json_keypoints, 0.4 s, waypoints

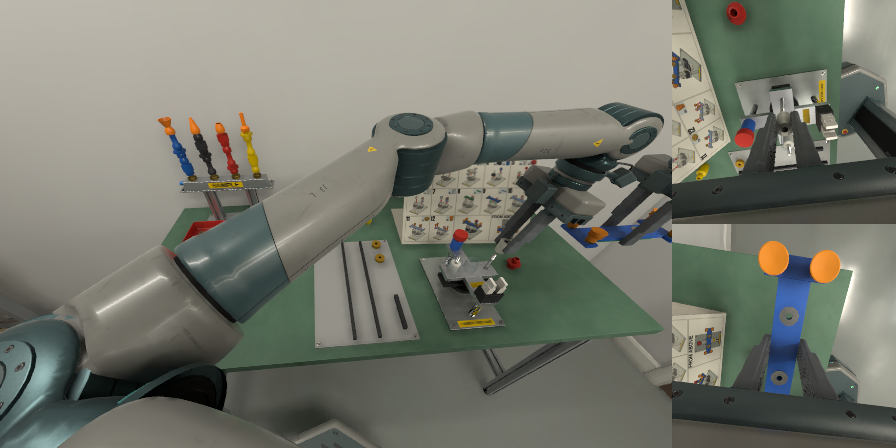R 767 -389 197, 0 0 -100, -86 -50 0, 37. L 630 -159 186, -10 16 -98, -86 -51 0, 20. Base. Head 26 42. Camera 132 32 579, 67 33 -67, 44 -90 -1
{"right": {"points": [766.4, -389.2, 317.2, 791.6, -374.4, 197.3, 741.9, -403.3, 197.1]}, "left": {"points": [641.5, -178.5, 303.3, 612.6, -169.2, 185.5, 647.2, -148.7, 185.5]}, "base": [0.0, 0.0, 0.000], "head": [0.453, 0.733]}

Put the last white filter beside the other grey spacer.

{"right": {"points": [766.6, -387.9, 318.3, 786.8, -376.4, 198.4, 747.4, -399.3, 198.2]}, "left": {"points": [642.8, -177.8, 297.3, 616.8, -167.6, 179.3, 646.4, -150.1, 179.3]}}
